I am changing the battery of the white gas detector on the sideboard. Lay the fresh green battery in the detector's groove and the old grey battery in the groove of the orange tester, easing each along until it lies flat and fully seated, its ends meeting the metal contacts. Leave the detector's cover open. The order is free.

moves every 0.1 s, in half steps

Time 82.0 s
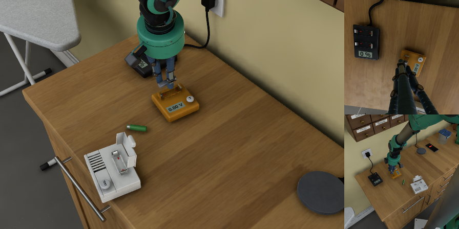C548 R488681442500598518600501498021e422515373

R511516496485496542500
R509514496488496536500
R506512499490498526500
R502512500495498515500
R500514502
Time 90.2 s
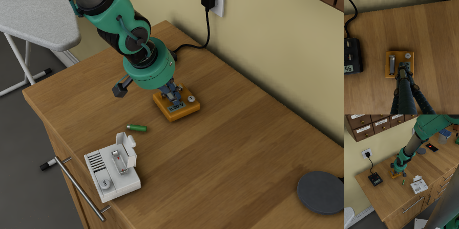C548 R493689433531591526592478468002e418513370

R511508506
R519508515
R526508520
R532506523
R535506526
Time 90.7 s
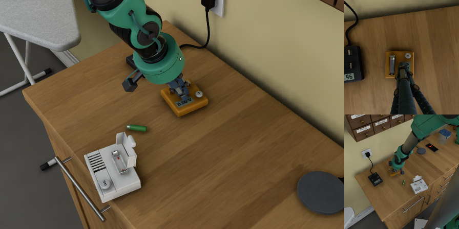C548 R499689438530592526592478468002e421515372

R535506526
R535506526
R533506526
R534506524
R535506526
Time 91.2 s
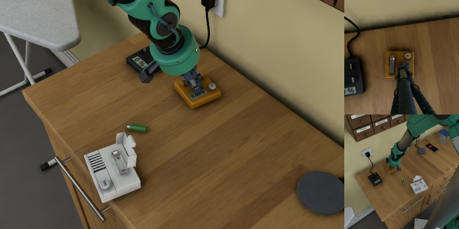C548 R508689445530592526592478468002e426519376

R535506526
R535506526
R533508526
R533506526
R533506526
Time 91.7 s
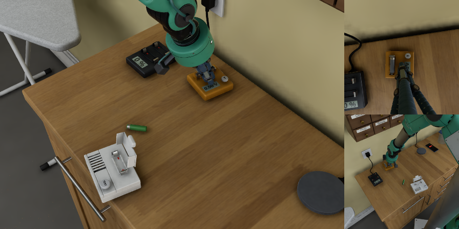C548 R516689452530592526592478468002e431522380

R528506521
R521506515
hold
R503508503
hold
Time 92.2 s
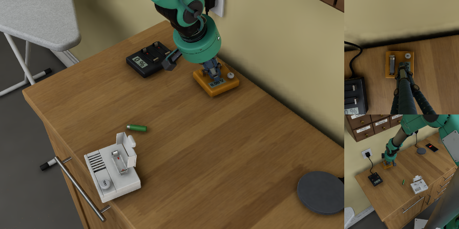C548 R520689454531591526592478468002e433524382

hold
R503496495
R505484487502504500534
R499468477506514501500
R487456468511528505500
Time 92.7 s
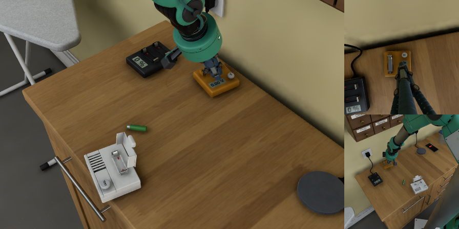C548 R520685451532591527590480462002e432522379

R467460462516546512500
R454466459521562517500
R443474461524570522500
R439476462526574522500
R437480460526576522500
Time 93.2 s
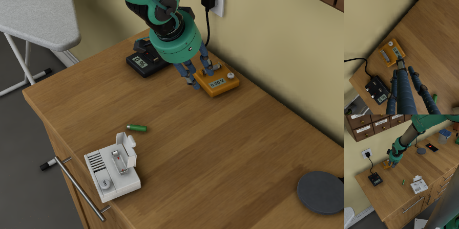C548 R507677441533591527554505416040e420513370

R437484460525576524500
R438490458525574524500
R438494458525574524500
R435500459523576526500
R436502457523576526500
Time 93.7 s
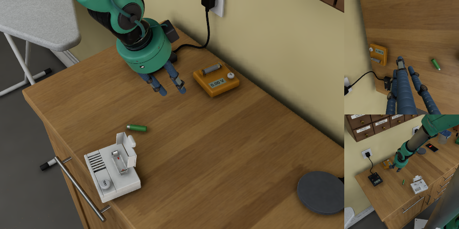C548 R490675430531591526486531406040e409506361

R436508457523574524500
R434512457523576524500
R432522456523576524500
R434528457523574524500
R437530460520568523500
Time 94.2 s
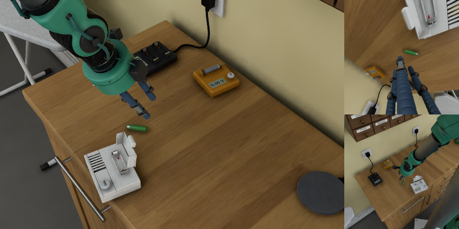C548 R473680418530592525426539445040e400504355

R448526466516560520500
R462522475512542513500
R475512484508526508500
R489504494503512505500
R496502499500504502500
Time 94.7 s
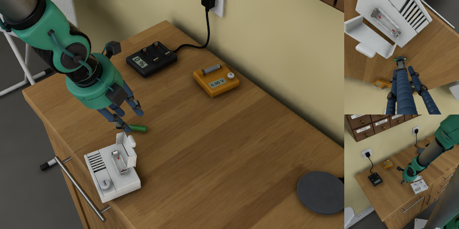C548 R466684413528593525411535471040e398504353

R500500500
hold
hold
hold
hold
R502504502495500505500
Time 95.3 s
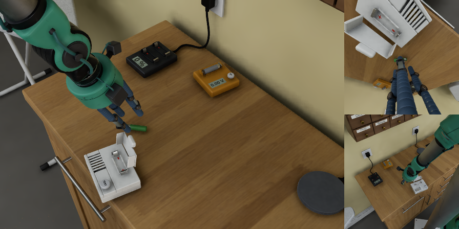C548 R466684414528593525411535471040e398504353

R505508505489500512500
R512516511481500522500
R516520512475500529500
R515526514473500531500
R514526511476500527500
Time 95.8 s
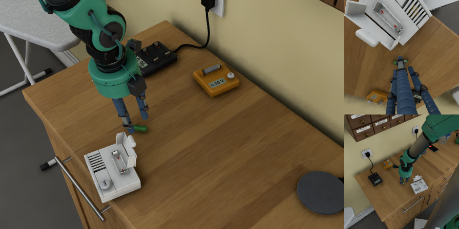C548 R469689416509599508406511467040e409508364

R508526508484500519500
R503524503492500508500
R498518500
R500512500500500500460
hold
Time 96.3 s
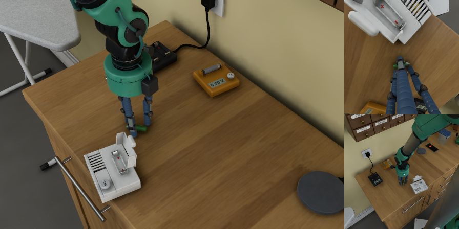C548 R470694417500600500406500466040e417513371

hold
hold
hold
hold
hold
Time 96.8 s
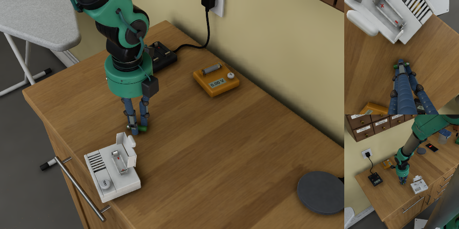C548 R470694417500600500406500467021e417513371

hold
R500488500500498500500
R498474498502492498500
R496454491503478495500
R493440484506462489500
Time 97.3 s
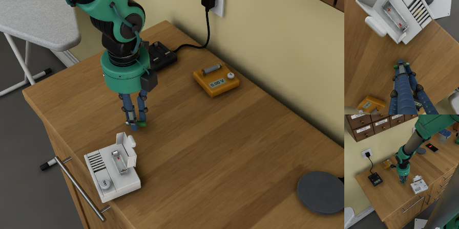C548 R469688416503600502410504456021e414510367

R493430478507444485500
R492430474506432481500
R490432471505426477500
R488434471502424474500
R488436469498424473500
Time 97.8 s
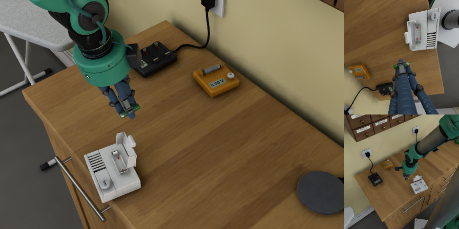C548 R467670409518597514456521413021e393500349

R489442467495426474500
R487454458491426475500
R483466449487426477500
R480480444482426480500
R479494438478426481500
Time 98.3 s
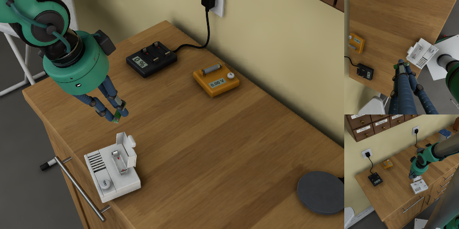C548 R462661396527594520524514404021e375496332

R483514439475424482500
R482530443473426482500
R486542454475434484500
R489546465480442487500
R493540478486458491500
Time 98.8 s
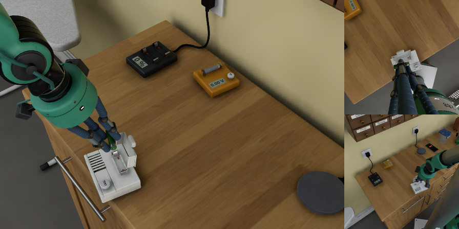C548 R459670384529594518574490434021e373497331

R497528487491474494500
R497514493
hold
R500498500500500500500
R500498500
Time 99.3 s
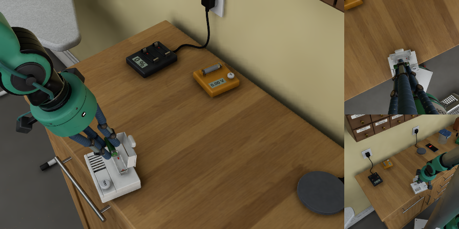C548 R458672383530594518579487440021e375497332

hold
hold
hold
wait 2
R500506500501500504500
R504516501504498511500
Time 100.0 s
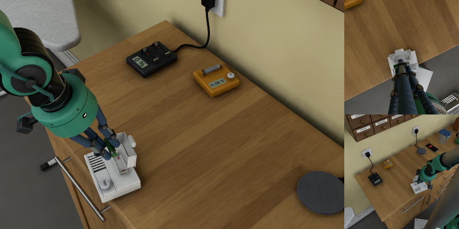C548 R458673383527594519579489440021e376497333

R508532500506498520500
R510540502508496526500
R510538502509496525500
R509530504508498520500
R506524501506500511500
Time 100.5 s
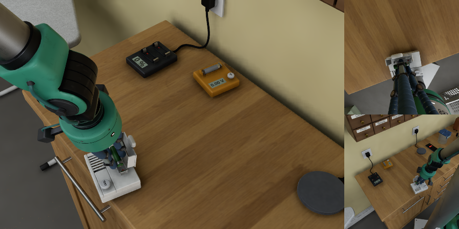C548 R461682384508596525581509442021e388504337

R504518501
R500512500
R502506500
R503502497
R501500494498500500500
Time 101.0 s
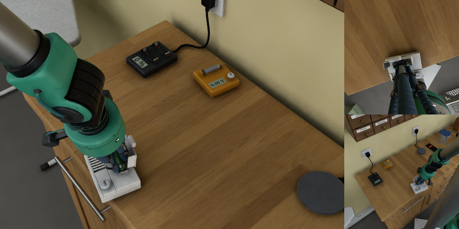C548 R461685383507596526581510442021e392506338

R501502494492500498500e501496504
R500504498487500495500
R500504500483500492500
R500504500481500492500
R500506500481500492500
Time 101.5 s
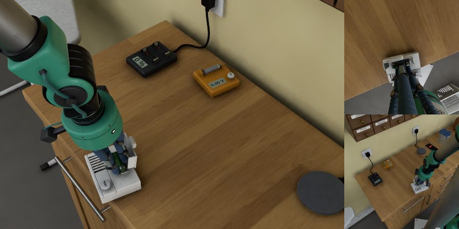C548 R461686383513598513581497441021e394503342

R500506502483500492510
R499504504489498495506e514494520
hold
R500502500500500500500
hold
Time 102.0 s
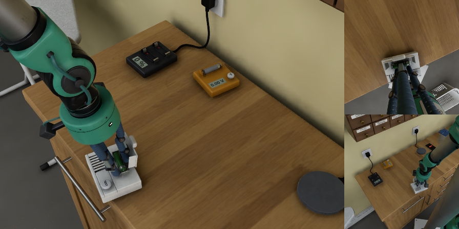C548 R461686383516599507581491442029e397502346

hold
hold
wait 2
R500492500
R498484500
R496480499
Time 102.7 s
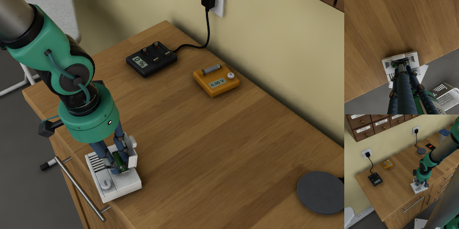C548 R461684383516599507581491442027e395501345

R496486499
hold
R498498498
R500500498500500500473
hold
